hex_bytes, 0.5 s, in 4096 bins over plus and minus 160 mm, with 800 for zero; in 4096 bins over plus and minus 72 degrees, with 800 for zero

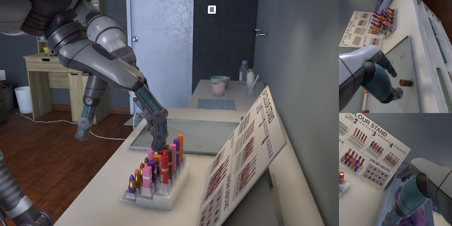R -88 210 550, 0 100 0, 97 0 -23, 119, tips 21 -14 152, 30 130 154, 6 130 155. L -79 393 1244, 43 90 11, -25 0 97, 19, tips 21 -31 153, 23 -86 155, 8 -54 93. Base. Camera 462, 0 30 96, 100 0 0

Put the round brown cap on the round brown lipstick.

8008008008008008000008008008008008008008008008008157FD8158048047FBD6F800800800800800800800800800800800800
